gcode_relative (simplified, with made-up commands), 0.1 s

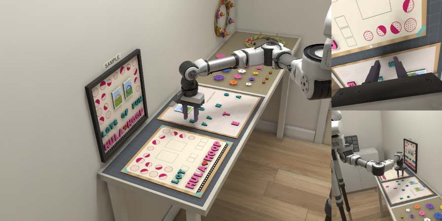R 730 -27 46, 0 0 -100, 100 1 0, 37. Base. Camera 135 1134 929, 44 -72 -54, -87 -48 -7

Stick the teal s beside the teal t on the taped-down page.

G91 G1 X2.7 Y-7.8 Z-1.3
